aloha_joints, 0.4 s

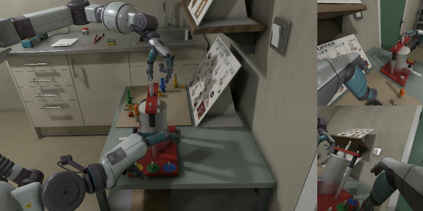R joints 86 67 -69 104 37 1 48, 822 -255 973, 54 51 -67, 63 28 72, 119, tips 21 -14 152, 30 130 154, 6 130 154. L joints 128 52 -101 91 113 -46 8, 818 183 1019, -18 -34 -92, -87 49 0, 36, tips 22 -19 154, 21 -97 155, 9 -54 93. Torso joints 406. Base. Camera 875 -734 1419, -6 86 -51, 100 4 -6
[2.230, 0.916, -1.759, 1.580, 1.966, -0.801, 0.138, 0.30, 0.022, -0.019, 0.154, 0.021, -0.097, 0.155, 0.009, -0.054, 0.093, 1.495, 1.175, -1.197, 1.810, 0.643, 0.024, 0.844, 1.00, 0.021, -0.014, 0.152, 0.030, 0.130, 0.154, 0.006, 0.130, 0.154, 0.406, 0.000, 0.000, 0.000]

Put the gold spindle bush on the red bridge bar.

[2.070, 0.944, -1.651, 1.367, 2.191, -0.989, -0.374, 0.20, 0.022, -0.025, 0.153, 0.021, -0.090, 0.154, 0.009, -0.054, 0.091, 1.486, 1.172, -1.195, 1.805, 0.642, 0.027, 0.841, 1.00, 0.021, -0.014, 0.152, 0.030, 0.130, 0.154, 0.006, 0.130, 0.155, 0.409, 0.000, 0.000, 0.000]
